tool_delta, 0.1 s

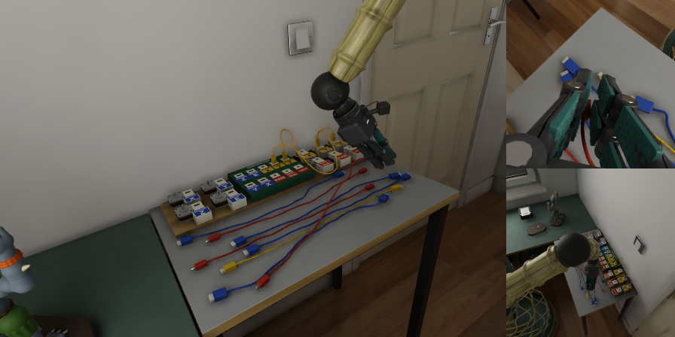R 293 367 697, 59 81 0, -46 33 -82, 10. Base. Camera 1174, -5 46 89, 99 11 0

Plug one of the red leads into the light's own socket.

R493477500495484511490 B500500500
